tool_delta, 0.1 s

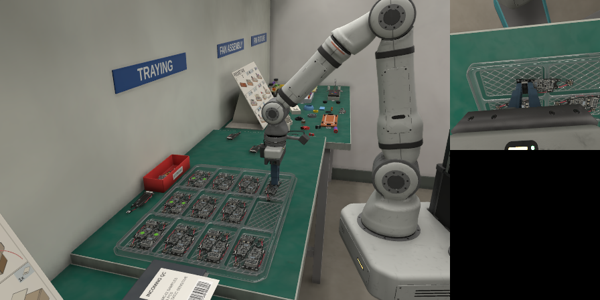R 142 483 998, 1 100 1, -31 1 -95, 12. Base. Camera 1410, -1 35 94, 100 3 0

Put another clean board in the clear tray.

R488557500499500500497 B500500500
